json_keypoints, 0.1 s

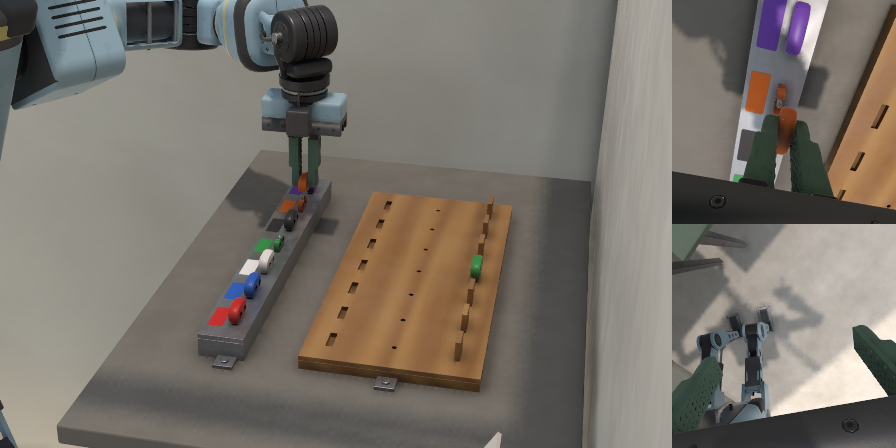R 330 -320 332, 0 0 -100, 0 -100 0, 110. L 260 526 84, 0 0 -100, 83 56 1, 12. Base. Camera 1327 -462 720, -64 63 -44, 70 72 1
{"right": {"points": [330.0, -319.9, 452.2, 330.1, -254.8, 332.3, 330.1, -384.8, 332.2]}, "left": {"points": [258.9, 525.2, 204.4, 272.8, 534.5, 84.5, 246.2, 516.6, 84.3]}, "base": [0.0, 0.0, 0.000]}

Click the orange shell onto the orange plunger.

{"right": {"points": [330.7, -319.9, 452.0, 330.7, -254.9, 332.1, 330.7, -384.9, 332.0]}, "left": {"points": [249.2, 528.6, 198.2, 256.8, 534.8, 78.1, 240.1, 523.6, 78.2]}, "base": [0.1, 0.0, 0.000]}
